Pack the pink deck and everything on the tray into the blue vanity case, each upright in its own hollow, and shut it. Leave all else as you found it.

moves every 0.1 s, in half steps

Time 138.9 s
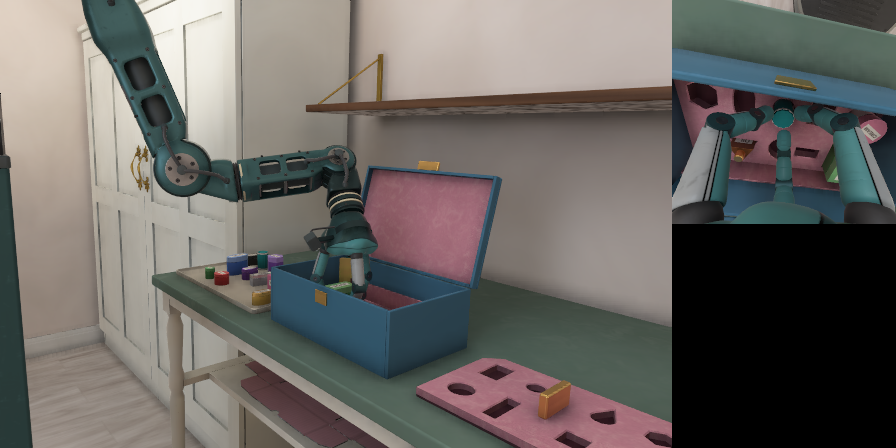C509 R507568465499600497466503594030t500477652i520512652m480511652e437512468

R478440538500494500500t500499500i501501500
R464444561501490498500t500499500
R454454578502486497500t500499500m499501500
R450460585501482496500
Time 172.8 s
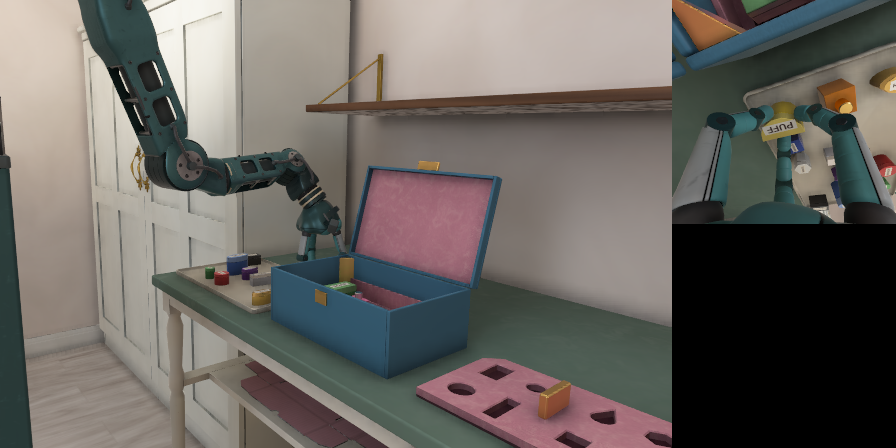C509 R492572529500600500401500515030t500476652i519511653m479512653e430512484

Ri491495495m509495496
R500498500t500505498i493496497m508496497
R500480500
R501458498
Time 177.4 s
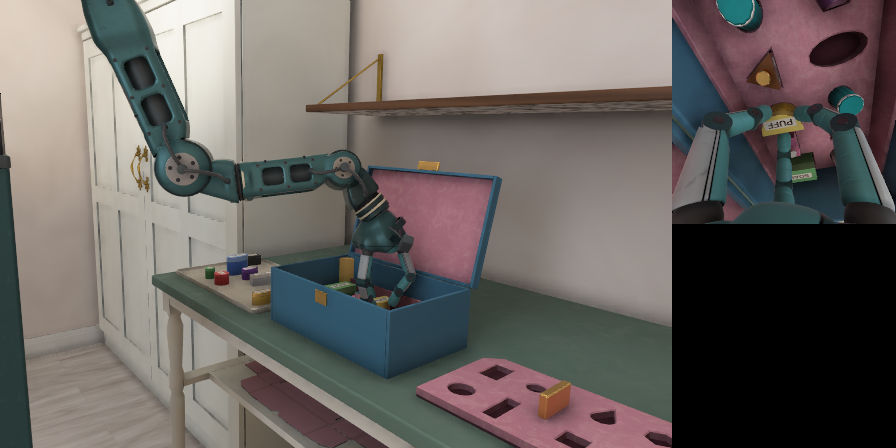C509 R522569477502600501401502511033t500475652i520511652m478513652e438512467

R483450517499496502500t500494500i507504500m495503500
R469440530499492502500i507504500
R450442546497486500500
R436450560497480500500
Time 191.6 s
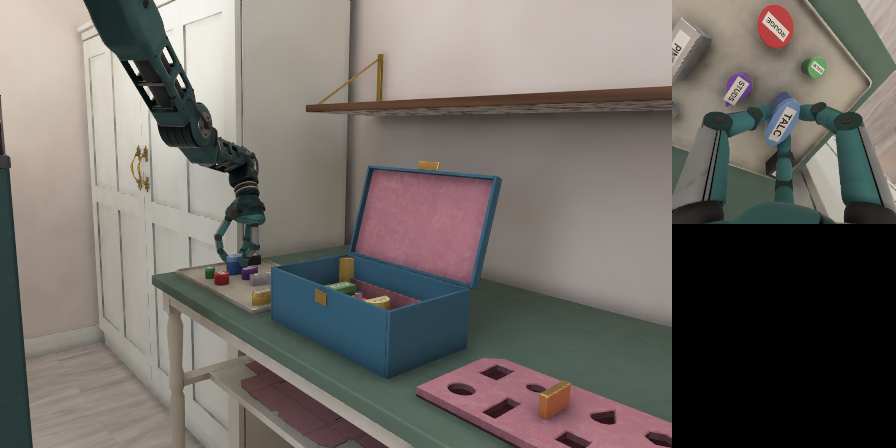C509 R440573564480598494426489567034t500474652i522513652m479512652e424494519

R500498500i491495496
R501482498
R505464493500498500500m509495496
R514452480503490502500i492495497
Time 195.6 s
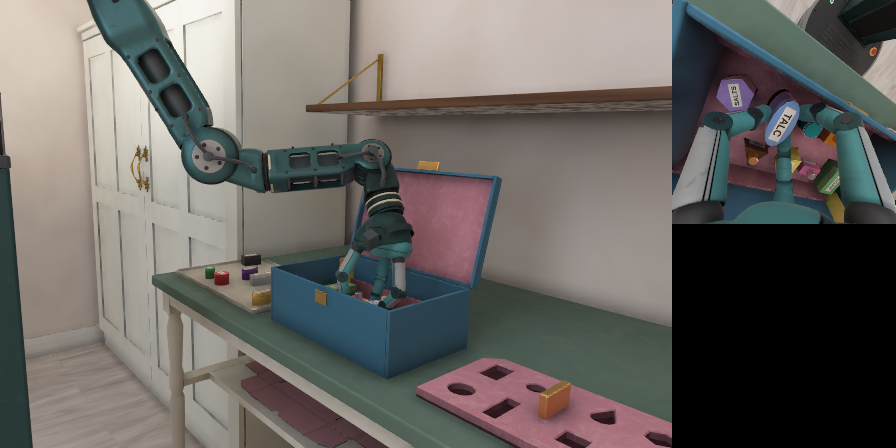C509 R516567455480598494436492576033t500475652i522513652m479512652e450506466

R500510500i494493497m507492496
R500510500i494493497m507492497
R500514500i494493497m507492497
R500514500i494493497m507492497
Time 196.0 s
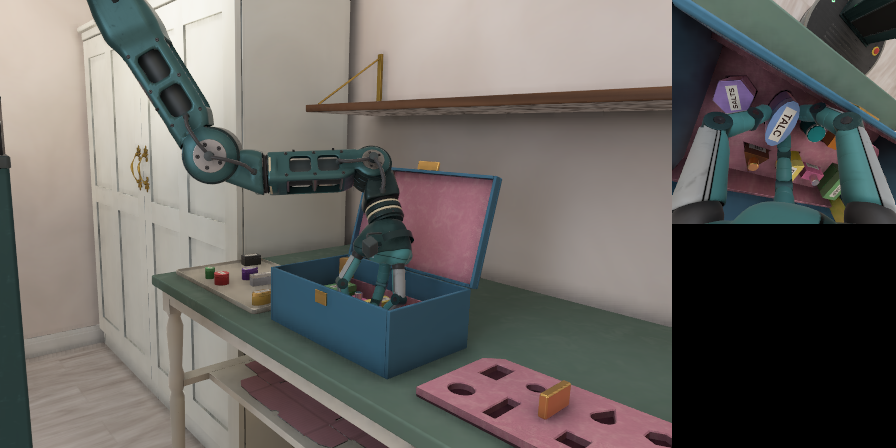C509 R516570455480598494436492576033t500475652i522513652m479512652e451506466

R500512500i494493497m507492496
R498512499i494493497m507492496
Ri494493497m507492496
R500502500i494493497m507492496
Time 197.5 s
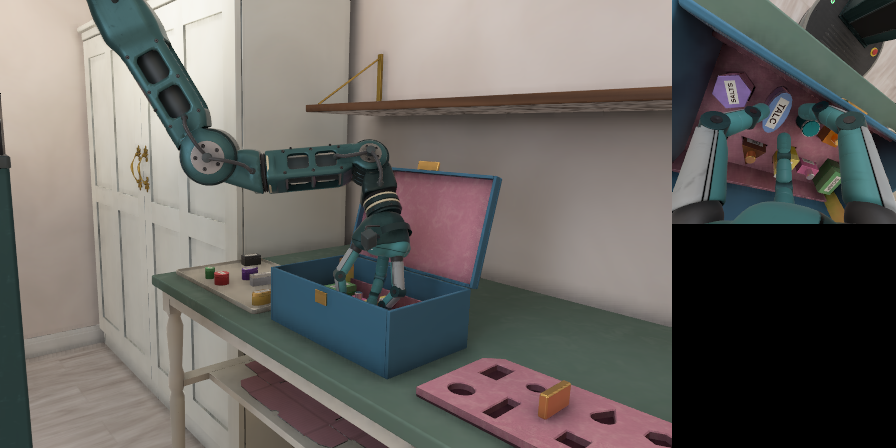C509 R515565457481598493435492575039t500471653i525514652m476514652e449507466

R470450570506480499500
R461462585507472500500m499501500
R461470585507466500500
R465474581508464499500
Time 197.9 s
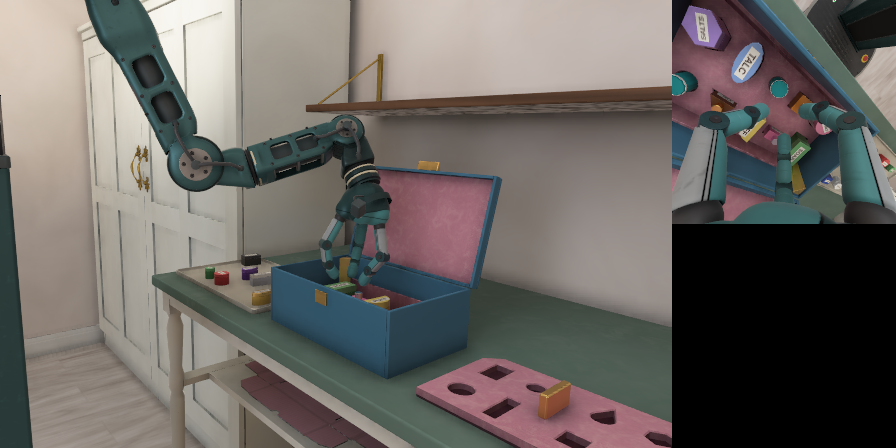C509 R508556474483598494421490561041t500471653i525514652m475514652e441510471

R468478573507466497500i501500501
R470480570507466497500
R473480566508464499500
R472484564508464499500
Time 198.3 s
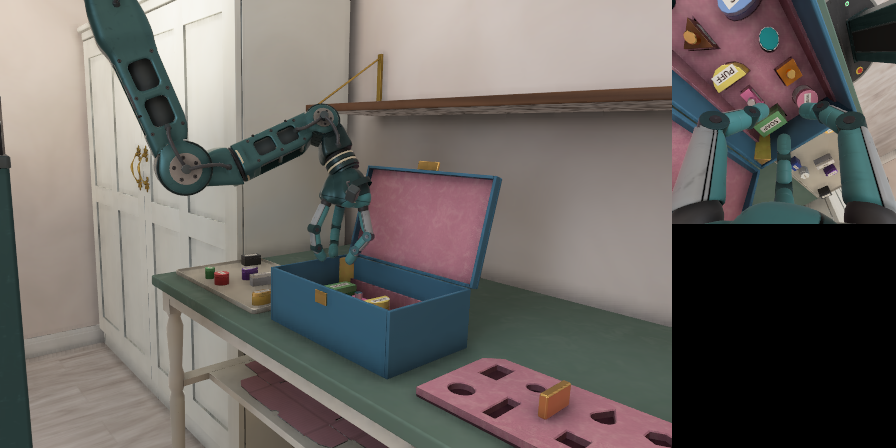C509 R501551489487599495408490537042t500471653i526515653m475515652e435512473

R474488560507464497500
R473492559507464497500
R473496559507464497500
R474498560507464497500
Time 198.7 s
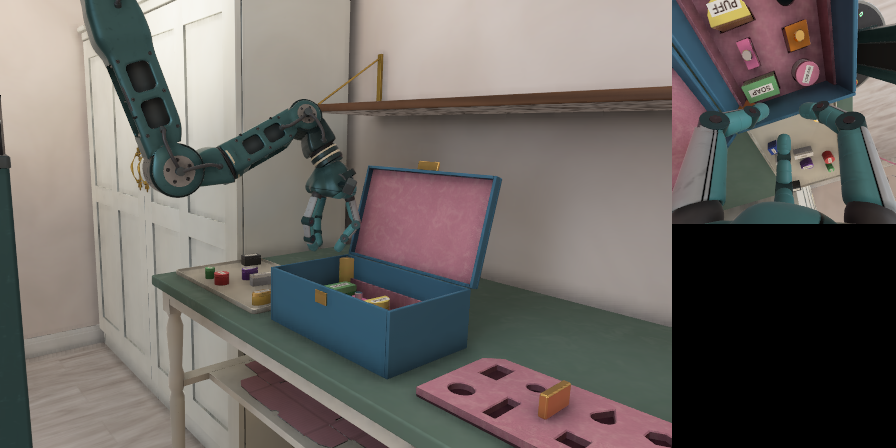C509 R496549501490599496401490513042t500471653i526515653m475515652e431513474

R474500560505464496500
R473500559505466496500
R474500560505466496500
R473498562504464498500
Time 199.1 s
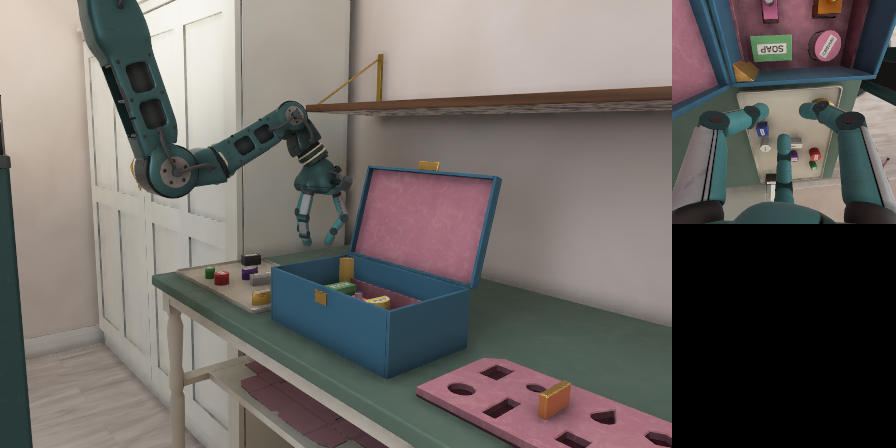C509 R490549516494600497402494483042t500471653i526515653m475515652e427514476

R471500565504464498500
R471500568505464496500
R469500571505464496500
R467498577504464498500
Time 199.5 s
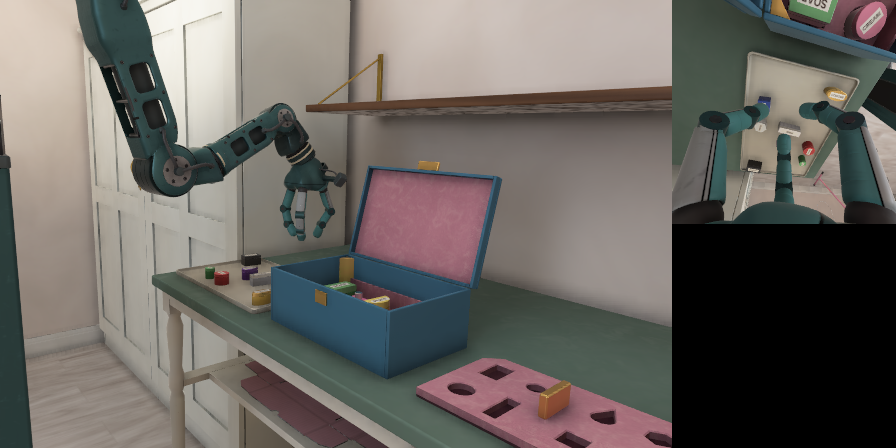C509 R483549530497600498410497457042t500471653i526515653m475515652e426514479

R464500582502466497500
R461500585502468497500
R467500575502476497500
R475500556501486498500
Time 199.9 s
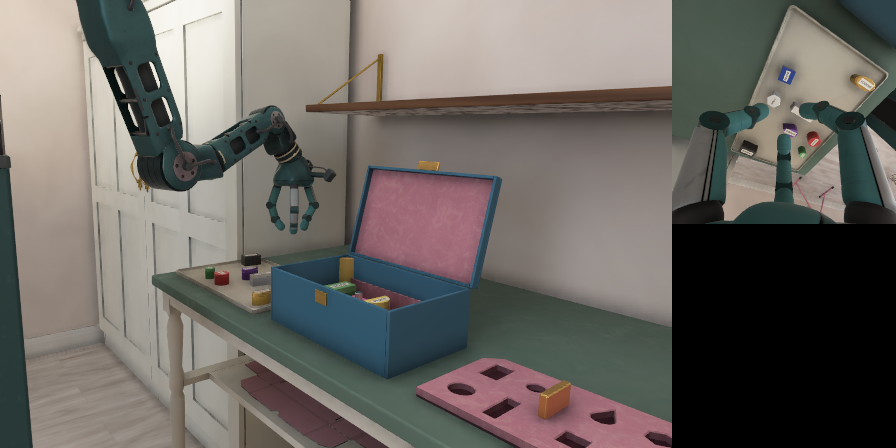C509 R476549548500600499422499437042t500471653i526515653m475515652e426512486

R487500532503494500500
hold
hold
R501500498500500500500
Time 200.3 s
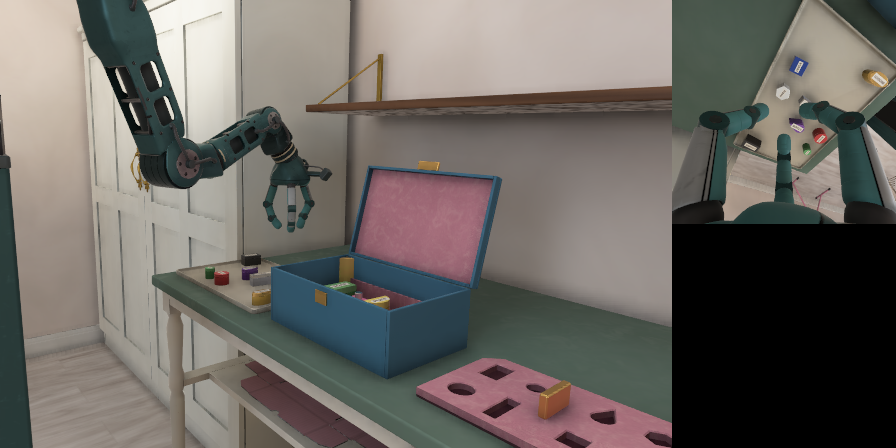C509 R474549552500600500424500435042t500471653i526515653m475515652e426511488

R500500500 B500500499
B497500492
B490500480
R500498497 B483500466
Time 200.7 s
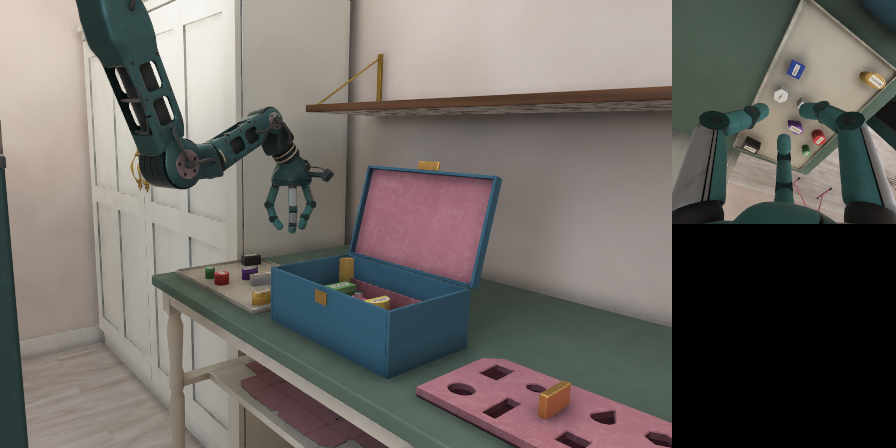C509 R476550549500600499422500437042t500471653i526515653m475515652e426511486

B477501454
B472501442
R499498497 B468502434
B466502429
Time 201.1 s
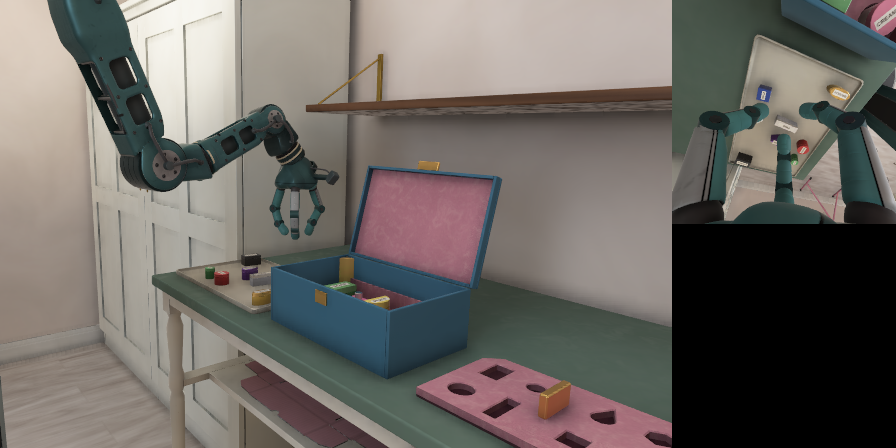C509 R481549528500600500413500451042t500471653i526515653m475515652e421511474

R500500500 B464503426
B463503425
B464503428
B467502434
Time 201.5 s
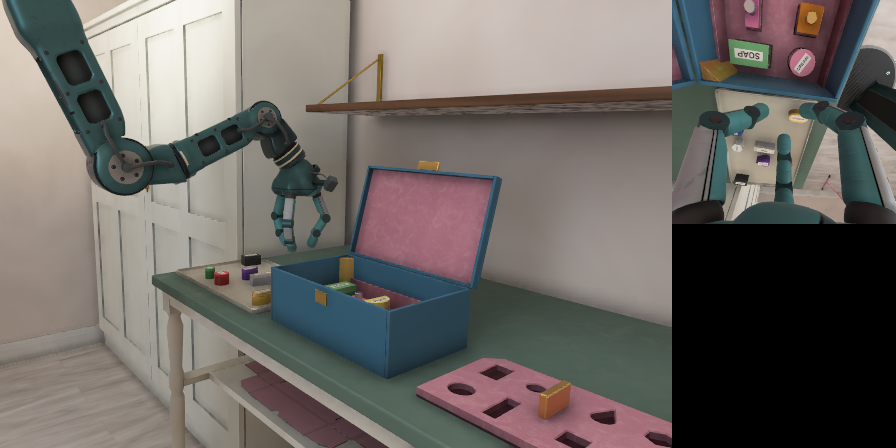C509 R482549502500600500405500469042t500471653i526515653m475515652e412511459

B471502442
B476502450
B481501462
B487501476
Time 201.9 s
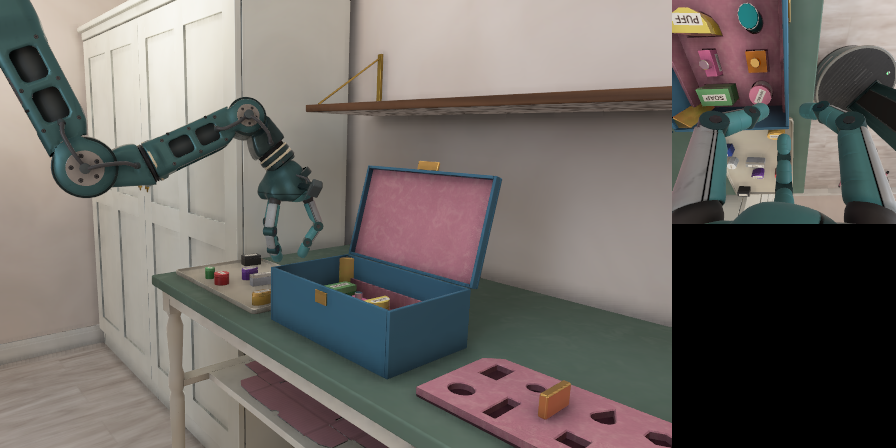C509 R479549478500600500401500487042t500471653i526515653m475515652e404511451

R502502502 B494501489
R500502504 B504500492
B516500484
R506502500 B529500469
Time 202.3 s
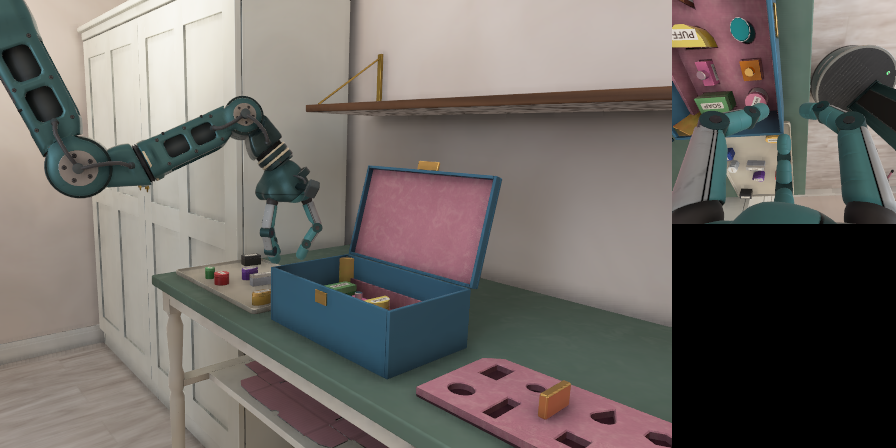C509 R481549475501600499401501490042t500471653i526515653m475515652e405511449

B541499455
R508504496 B550498444
B557497437
R502502496 B562496433
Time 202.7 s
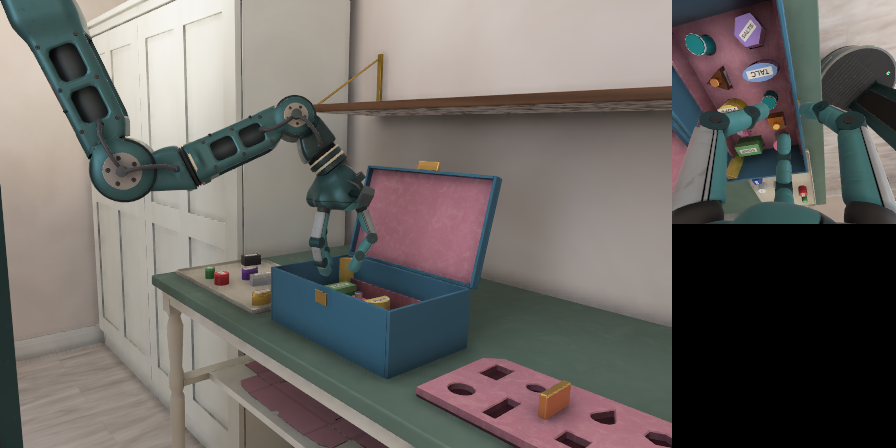C509 R506549455500600499400500505042t500471653i526515653m475515652e427511441

B564496432
B563496434
B559496438
B552497444
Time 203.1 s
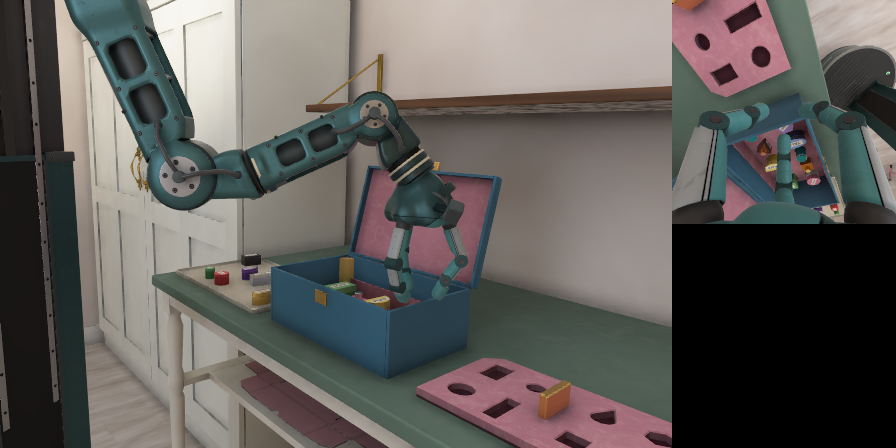C509 R534549422500600499403500524042t500471653i526515653m475515652e454511425

B543497455
B532498466
R495496504 B520499480
B508499494
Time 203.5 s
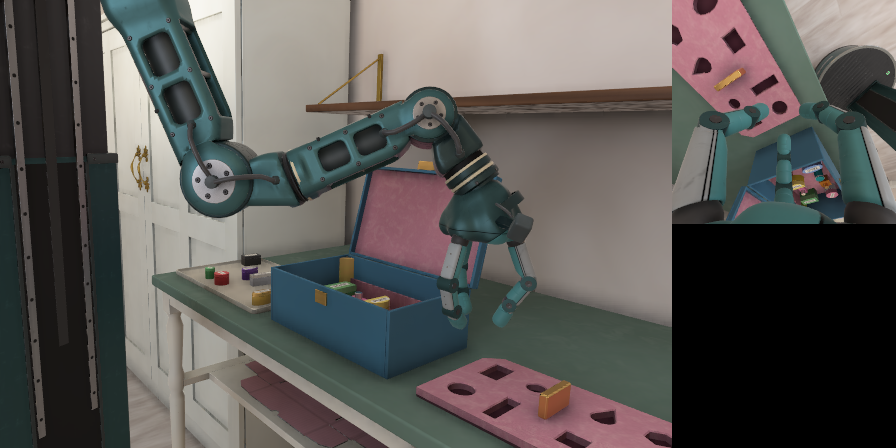C509 R546550402500600500406500535042t500471653i526515653m475515652e466511414

R496496506
hold
hold
hold
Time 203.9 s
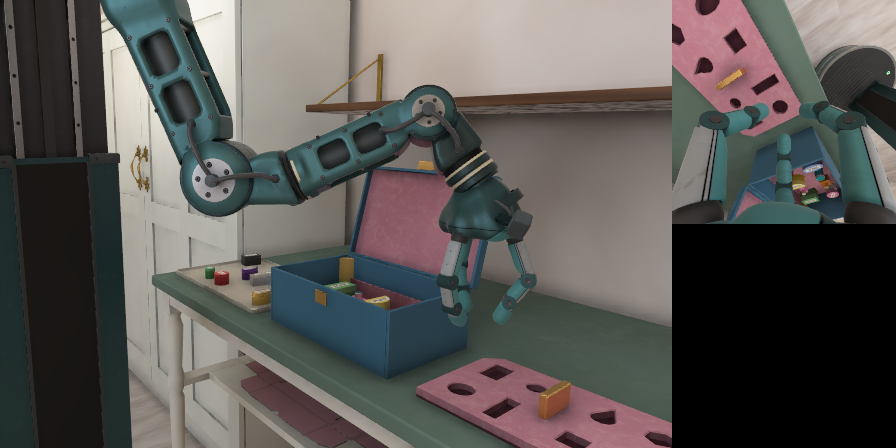C509 R546549403500600499406500535042t500471653i526515653m475515652e467511414

B500500500
E505508
E515526
E524542
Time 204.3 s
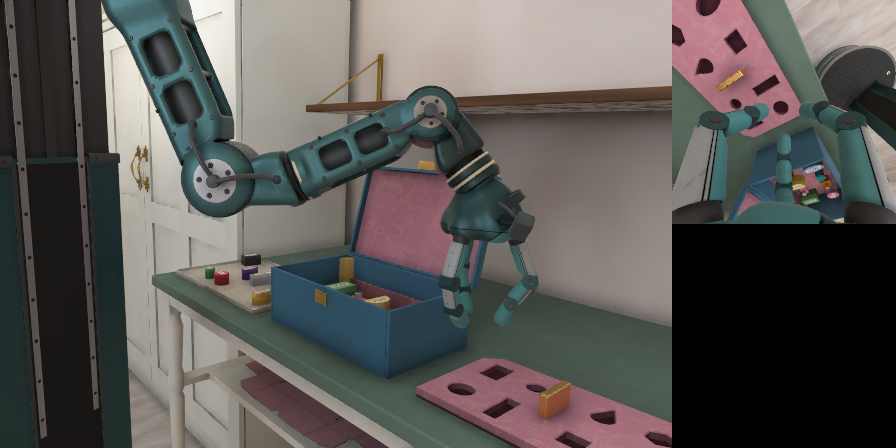C509 R546549403500600499406500535042t500471653i526515653m475515652e467511414

E524542
hold
hold
hold
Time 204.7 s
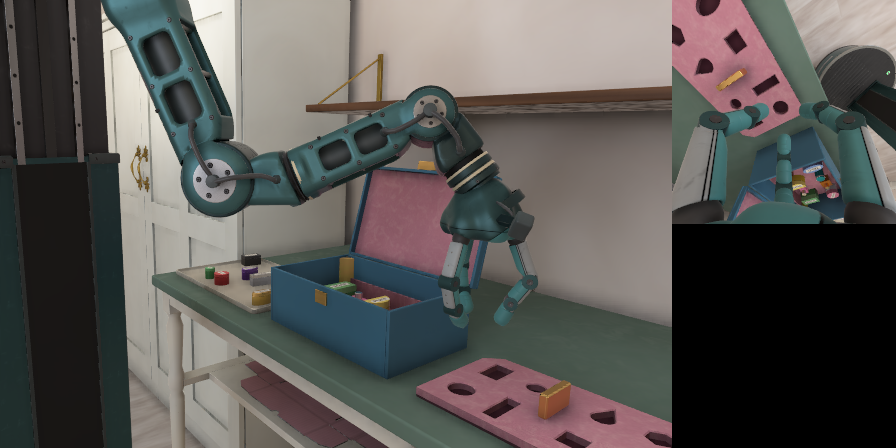C509 R546549403500600499406500535042t500471653i526515653m475515652e467511414

hold
hold
hold
hold
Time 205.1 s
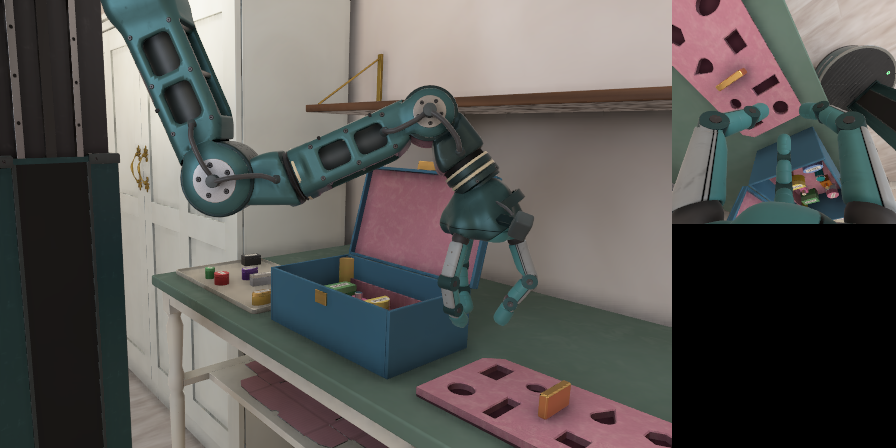C509 R546549403500600499406500535042t500471653i526515653m475515652e467511414

R518508498t500504500i496498500m503498501
R538518495t500504499i495497498m504498499
R557530493t500502500i497499500m501499500
R569540490500498500500t500502499i497498499m502499499
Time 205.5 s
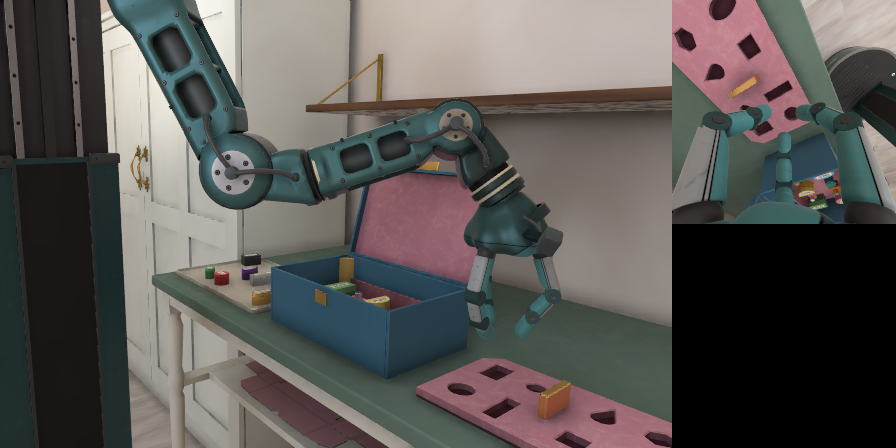C509 R555554402499600499406500535035t500474652i522513652m477513652e473509413

R571546490t500505499i494497498m506497498
R568546489t500501500i499499500m501500500
R556538491t500503499i496497498m504497498
R544528493501500497500t500498501i503502501m498501501
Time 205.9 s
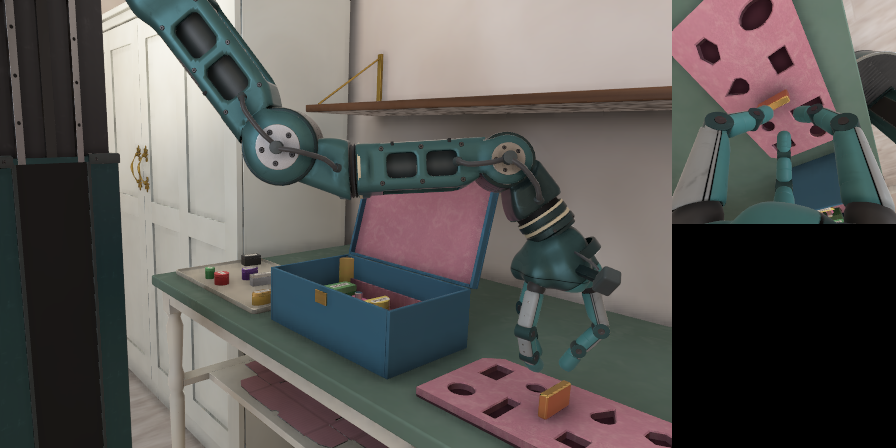C509 R569563400499600500406499534028t500477652i518511651m481511651e486501412

R524516496
hold
Ri502501501
R500500500
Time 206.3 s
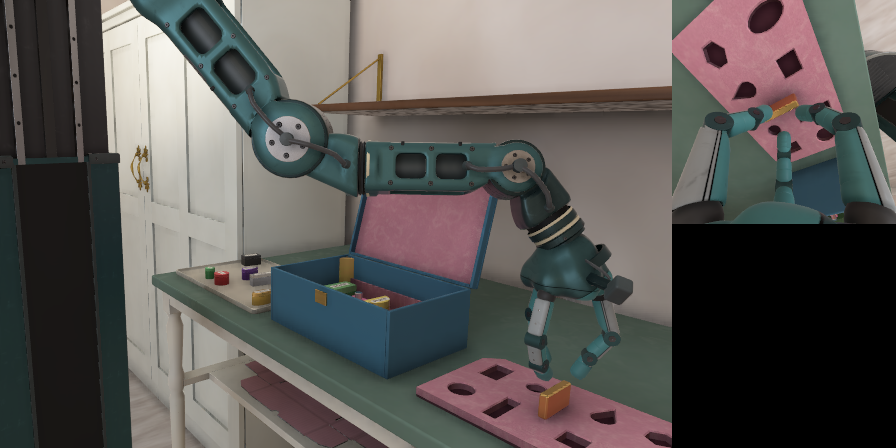C509 R571564400500600500406500534033t500475652i522512652m479512652e489499411

hold
hold
Rt500503500i503502500m503499501
hold
hold
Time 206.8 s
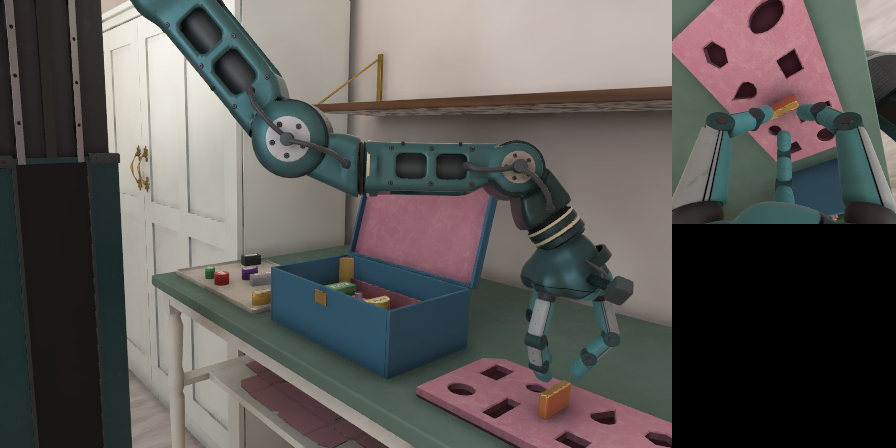C509 R571564400500600500406500534032t500477652i524514652m480512653e489499411

Ri503502500
Ri503502500
Ri503502500
Ri504502500
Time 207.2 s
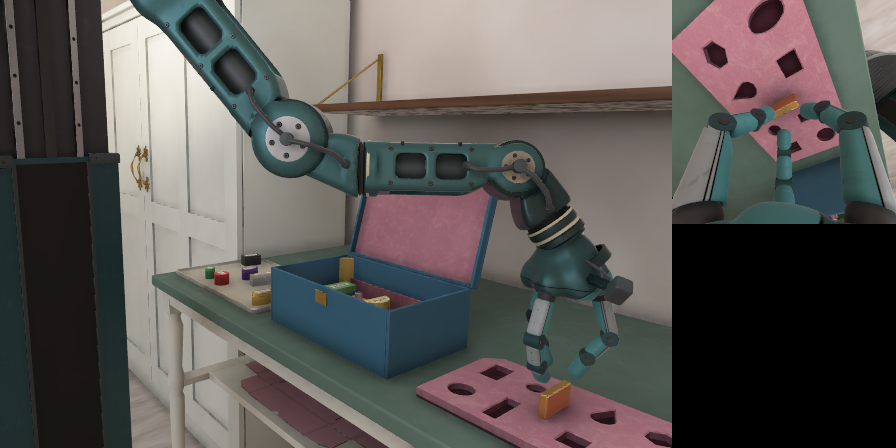C509 R571564400500600500406500534033t500478652i527516652m481511653e489499411

Ri504502500
Ri504502500
hold
hold
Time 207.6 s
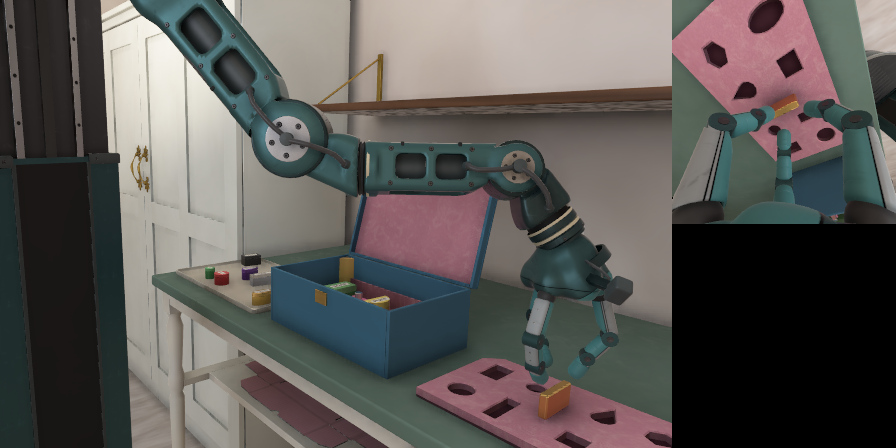C509 R571564400500600500406500534036t500478652i531518653m481511653e489499411

R498514501
R497526499
R497534499500498500500
R500536500
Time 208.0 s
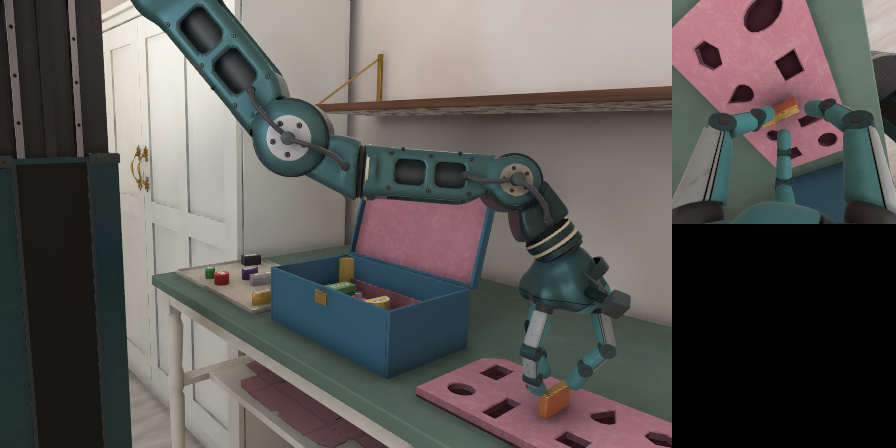C509 R570568400500600500406500534037t500478652i531518653m481511653e489498411

R500532500
R500522500
R500512500
hold
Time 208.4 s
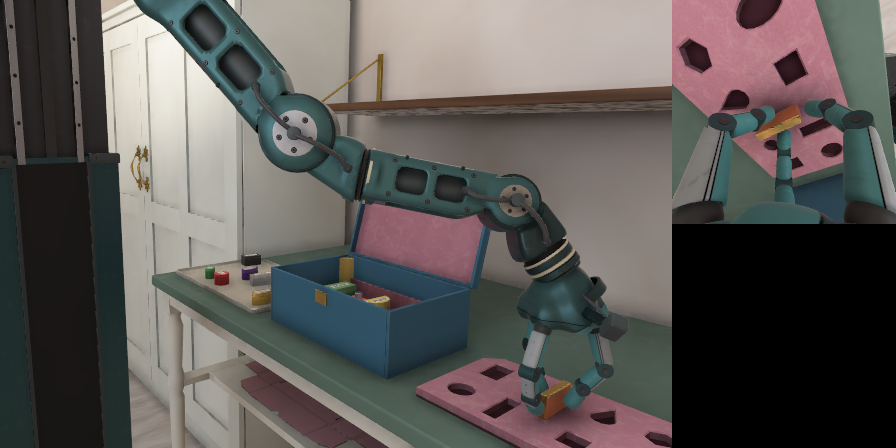C509 R570574400500600500406500533037t500478652i531518653m481511653e491497411

hold
hold
Rt500510500i492495500m507496500
hold
Ri493496500m507496500
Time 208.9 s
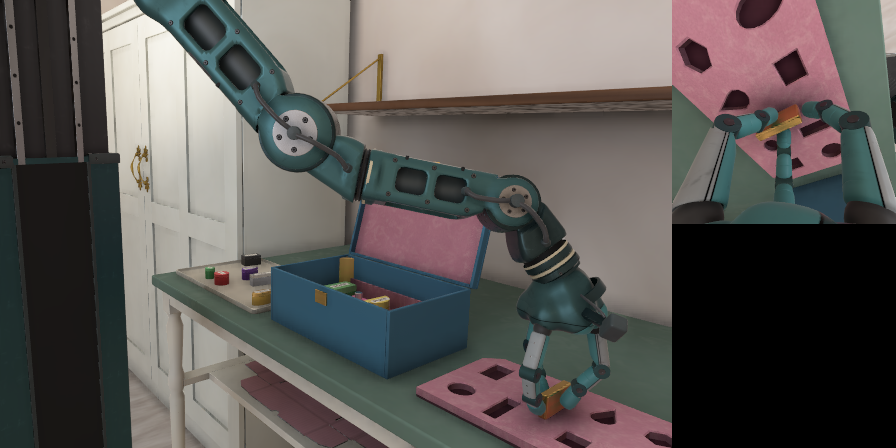C509 R570574400500600500406500533026t500485653i527515653m485509653e491497411

Rt500505500
Rt500506499i496498499m506496498
Rt500507498i495497499m509495497
Rt500508496i493496498m511494495
Rt500508494i491495497m513493493
Rt500509493i490494496
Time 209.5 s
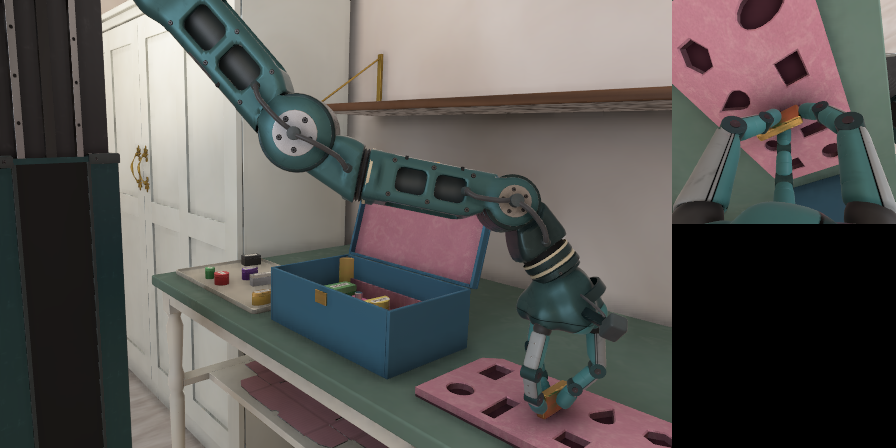C509 R570574400500600500406500533021t500487653i525514653m488507654e491497411

Rt500509493i489494496m513492493
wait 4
R502498499
hold
R502498499
hold
hold
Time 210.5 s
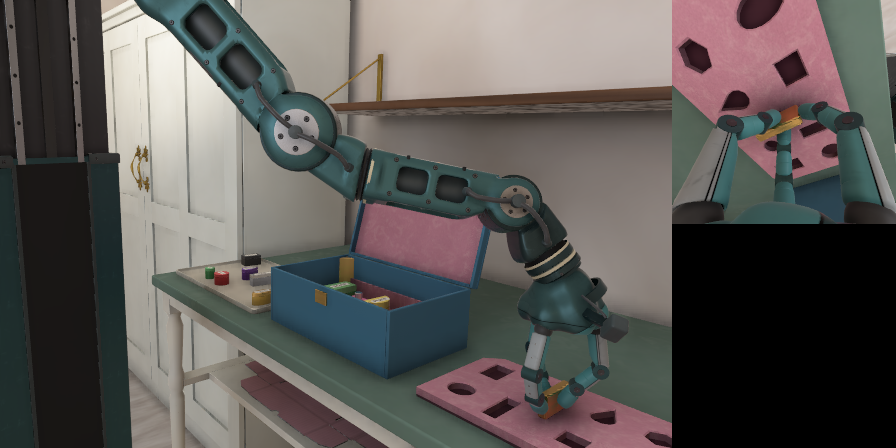C509 R571575400500600500406500533020t500487651i524514653m488507653e491497411

R500484500
R499470503
R495456504
R492444507499500498500
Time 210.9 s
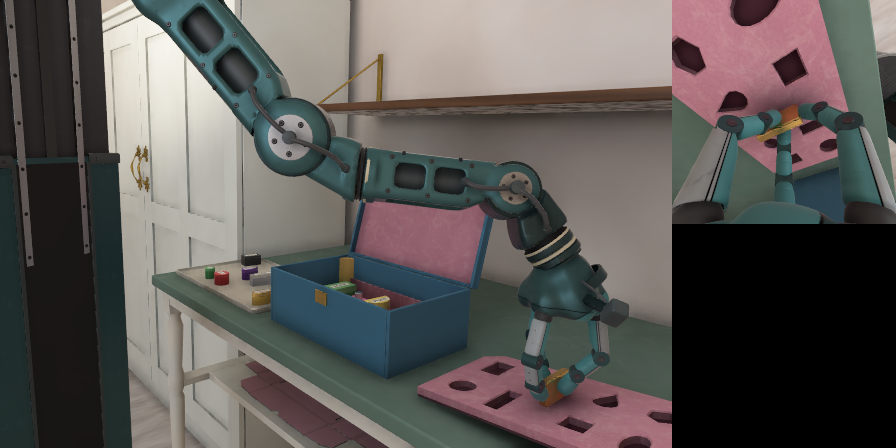C509 R570569400500600500406500533020t500487651i524514653m488507654e489499411

R488432515
R481426524
R477424530499500498500
R473426533
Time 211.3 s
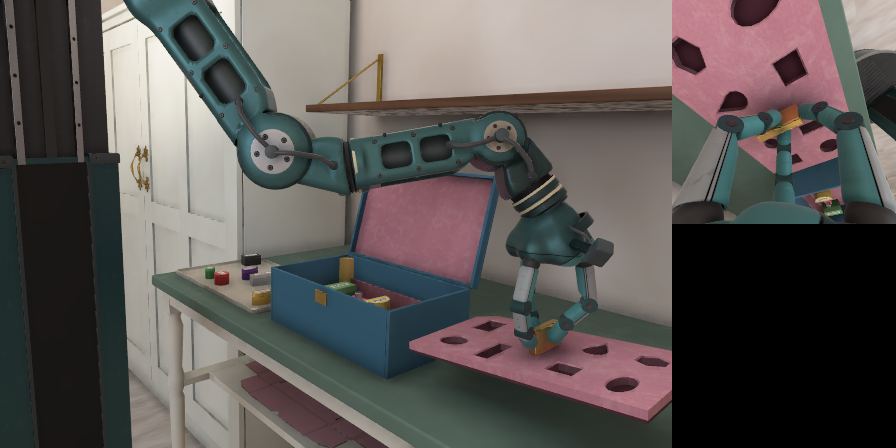C509 R567554404502600500406502533020t500487651i524514653m488507654e483503414

R468430537501500497500
R464436542501500496500
R459448551500500494500
R452460557499500492500
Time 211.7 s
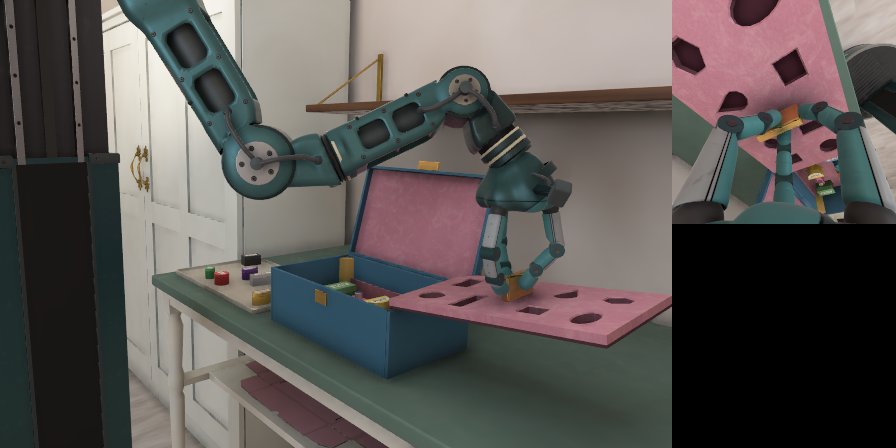C509 R560542412505600499406505533020t500487651i524514653m488507654e477507417

R448472563501500491500
R446480564501500491500
R444488564499500492500
R445492566499500492500
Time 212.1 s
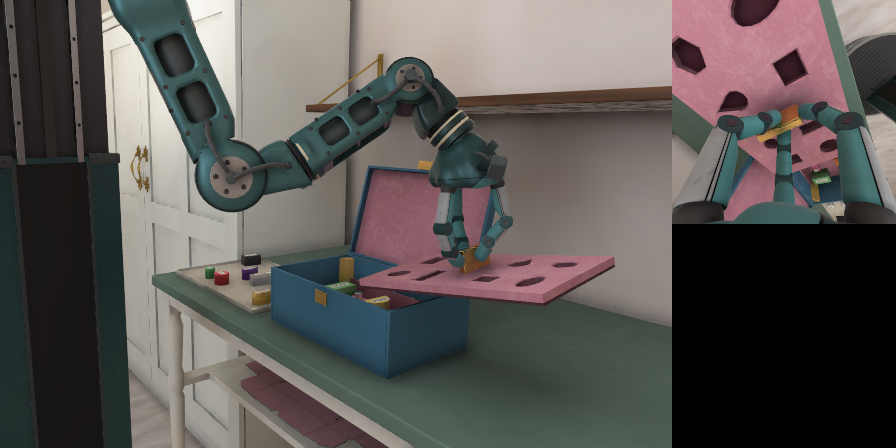C509 R548536427513599499407513533020t500487651i524514653m488507654e466511422

R445496566501500491500
R446502564501500491500
R446508564500500494500
R448512563501500496500
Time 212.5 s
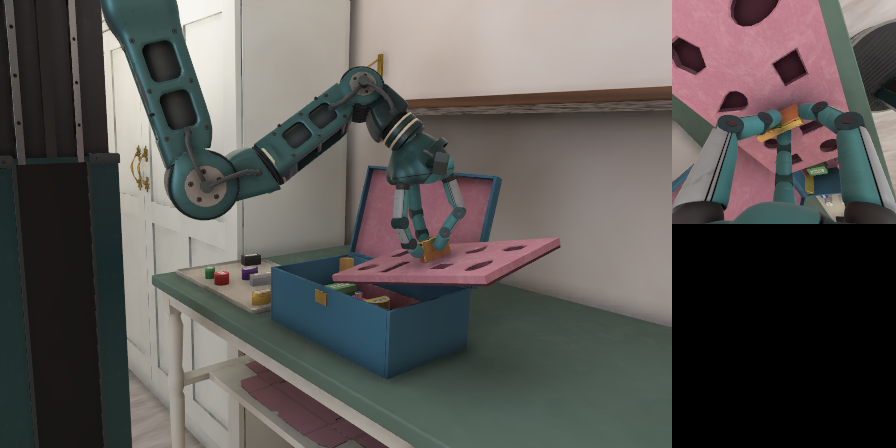C509 R536536442520598499408519533020t500487651i524514653m488507654e455514424

R456510556
R466506548499500498500
R476502540
R483500529
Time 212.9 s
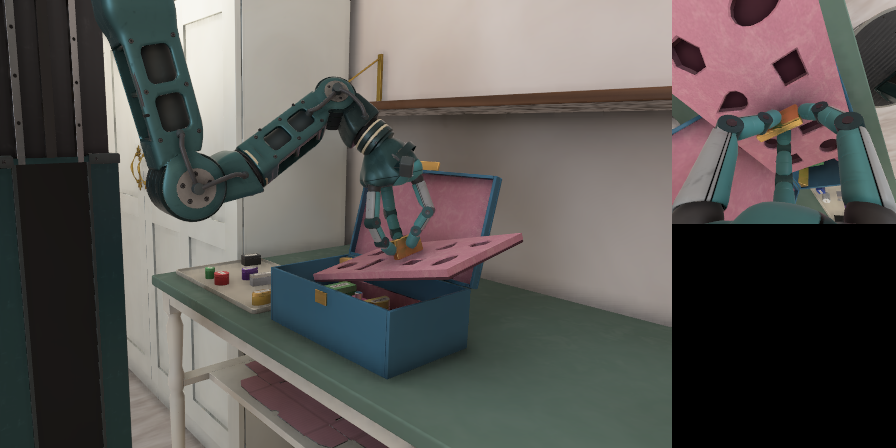C509 R528538452521598499408521533020t500487651i524514653m488507654e451515426

R493498515
R498498505
hold
hold
